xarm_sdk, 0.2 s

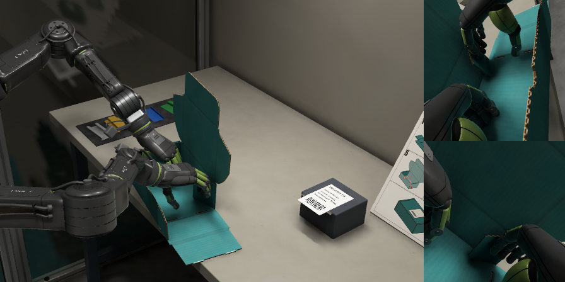R 565 3 44, 30 11 -95, 90 30 32, 57, tips 15 10 125, 21 82 125, 4 83 125, -13 84 122, -27 85 109. L 509 132 17, 1 1 -100, -79 61 0, 42, tips 15 -18 124, 21 -76 125, 3 -75 125, -12 -76 122, -28 -78 110. Base. Camera 375 -1272 960, 17 85 -50, 98 -19 1
right.set_servo_cartesian([565.3, 3.5, 43.7, 161.4, -0.4, 108.3])
right.set_gripper_position(506)
right.move_thumb(14.8, 10.2, 124.6)
right.move_index(21.0, 81.8, 125.4)
right.move_middle(4.3, 82.9, 125.2)
right.move_ring(-12.7, 83.7, 121.9)
right.move_little(-27.4, 85.2, 108.8)
left.set_servo_cartesian([509.0, 132.4, 17.5, -179.9, 0.5, -127.4])
left.set_gripper_position(373)
left.move_thumb(14.5, -18.3, 124.4)
left.move_index(21.1, -76.0, 125.3)
left.move_middle(3.4, -74.8, 125.3)
left.move_ring(-12.3, -75.7, 121.6)
left.move_little(-28.0, -77.7, 109.5)
base.move(0.0, 0.0, 0.0)

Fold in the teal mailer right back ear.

right.set_servo_cartesian([579.5, 24.7, 38.5, 155.9, 0.0, 109.1])
right.set_gripper_position(505)
right.move_thumb(14.8, 10.3, 124.7)
right.move_index(21.5, 81.8, 125.4)
right.move_middle(4.4, 83.2, 125.2)
right.move_ring(-12.6, 83.9, 121.9)
right.move_little(-27.4, 84.7, 108.9)
left.set_servo_cartesian([507.7, 133.5, 6.7, -180.0, 0.4, -127.1])
left.set_gripper_position(231)
left.move_thumb(18.3, -23.5, 124.4)
left.move_index(21.0, -75.2, 125.7)
left.move_middle(4.4, -74.8, 125.3)
left.move_ring(-12.3, -75.8, 121.6)
left.move_little(-28.0, -77.9, 109.5)
